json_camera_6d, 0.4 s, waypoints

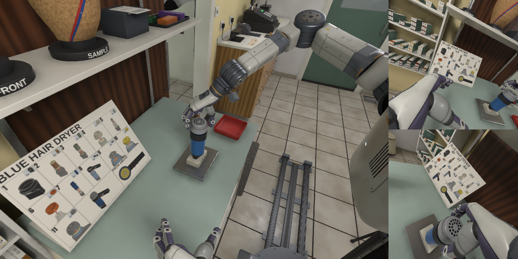R 20 -19 768, -3 76 65, -100 4 -8, 73, tips 15 3 124, 24 91 125, 6 91 126, -10 40 66, -21 40 59. L -10 219 447, 8 -17 98, 99 9 -6, 96, tips 15 12 123, 21 -106 124, 4 -106 125, -13 -107 122, -28 -104 102. Base. Camera 688, 3 -77 -64
{"right": {"position": [0.020, -0.019, 0.768], "rotation": [0.086, 0.645, -0.760, -0.996, 0.036, -0.082], "gripper": 0.073, "thumb": [0.015, 0.003, 0.124], "index": [0.024, 0.091, 0.125], "middle": [0.006, 0.091, 0.126], "ring": [-0.010, 0.040, 0.066], "little": [-0.021, 0.040, 0.059]}, "left": {"position": [-0.010, 0.219, 0.447], "rotation": [0.082, -0.980, -0.180, 0.993, 0.094, -0.064], "gripper": 0.096, "thumb": [0.015, 0.012, 0.123], "index": [0.021, -0.106, 0.124], "middle": [0.004, -0.106, 0.125], "ring": [-0.013, -0.107, 0.122], "little": [-0.028, -0.104, 0.102]}, "base": [0.000, 0.000, 0.000]}

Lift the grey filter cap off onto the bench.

{"right": {"position": [0.018, -0.019, 0.768], "rotation": [-0.627, 0.487, -0.608, -0.778, -0.416, 0.470], "gripper": 0.072, "thumb": [0.015, 0.003, 0.124], "index": [0.024, 0.091, 0.125], "middle": [0.006, 0.091, 0.126], "ring": [-0.010, 0.040, 0.065], "little": [-0.021, 0.040, 0.059]}, "left": {"position": [-0.010, 0.219, 0.447], "rotation": [0.081, -0.980, -0.180, 0.994, 0.094, -0.064], "gripper": 0.096, "thumb": [0.015, 0.012, 0.123], "index": [0.021, -0.106, 0.124], "middle": [0.004, -0.106, 0.125], "ring": [-0.013, -0.107, 0.122], "little": [-0.028, -0.104, 0.102]}, "base": [0.000, -0.001, 0.000]}
